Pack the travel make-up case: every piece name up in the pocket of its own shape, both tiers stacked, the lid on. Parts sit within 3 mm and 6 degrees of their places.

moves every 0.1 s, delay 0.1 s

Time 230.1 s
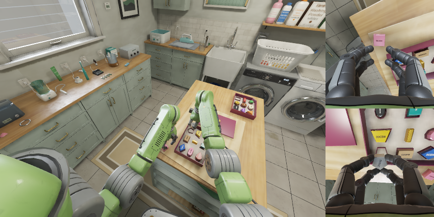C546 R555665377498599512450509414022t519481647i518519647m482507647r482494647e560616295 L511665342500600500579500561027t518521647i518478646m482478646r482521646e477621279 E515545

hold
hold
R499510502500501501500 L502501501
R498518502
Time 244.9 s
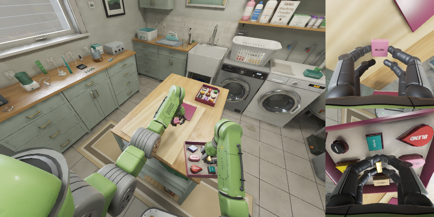C546 R565662318500600500401500514000t519494643i518507644m482512646r482487646e557628250 L528666381511599503596488526034t518525647i518474647m482482645r482518645e488611314 E515545

Li500504499 B483427500
B483427500
Lt500495499i500507498m500502500r500498500 B483429500
Lt500492498i500512497m500506498r500494498 B483432500
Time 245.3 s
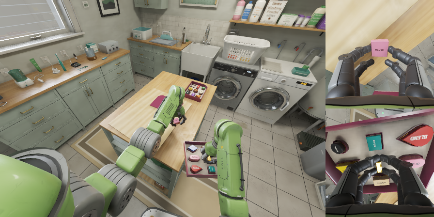C546 R565662318500600500401500514000t519494643i518507644m482512646r482487646e557628250 L528666382511599503596488526035t518525647i518474647m482479646r482521646e487611315 E515545

Lt500491498i500513497m500508498r500492498 B484434500
Lt500492498i500512497m500505499r500495499 B485437501
Lt500494498i500509497m500499500r500501500 B485440501
Lt500495499i500507498m500496501r500504501 B486445500
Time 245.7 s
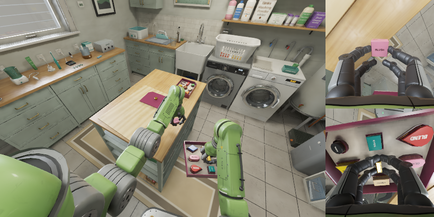C546 R564662318500600500401500514000t519494643i518507644m482512646r482487646e557628250 L528666382511599503596488526033t518524647i518475647m482486644r482514644e488611314 E515545

Lt500496499i500506498m500495501r500505501 B488449500
Lt500496499i500505499m500496501r500504501 B489453500
Lt500497499m500496501r500504501 B490458500
Lm500498501r500502501 B491464500
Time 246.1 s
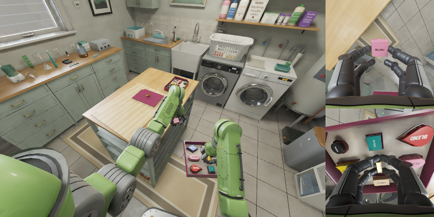C546 R564662318500600500401500514000t519494643i518507644m482512646r482487646e558628250 L528666382511599503596488526034t518525647i518474647m482481645r482519645e488611314 E515545

Lt500495499i500507499m500501500r500499500 B493470500
Lt500493498i500509498m500504499r500496499 B494477500
Li500510497m500505498r500495498 B496483500
Li500509497m500502499r500498499 B497489500
